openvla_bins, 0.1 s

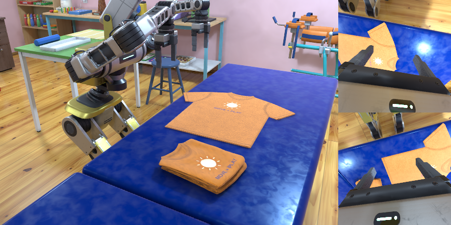R -11 -214 1296, 1 90 43, 50 -38 78, 110. L 159 -335 1583, 0 93 36, 56 -30 77, 110. Base. Camera 615, -1 -90 -43

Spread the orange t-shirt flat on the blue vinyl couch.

128 128 128 128 128 128 255 131 132 133 122 136 131 255 128 128 128
